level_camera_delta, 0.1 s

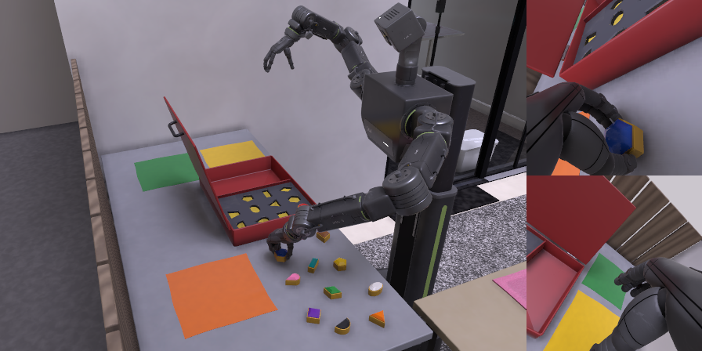R 54 513 1681, 0 100 0, -96 0 -27, 81, tips 13 -10 103, 18 89 104, 3 89 105, -11 90 102, -24 88 86. L 40 916 1085, 0 100 1, 74 1 -67, 35, tips 13 -15 104, 20 -62 105, 5 -62 105, -8 -34 49, -18 -34 44. Base. Camera 951, -1 51 86, 100 2 0

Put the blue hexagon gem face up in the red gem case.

R500500500500500500500 L505449523500500500485t501484497i499509498m500509497r500499499l500499499 B500500500
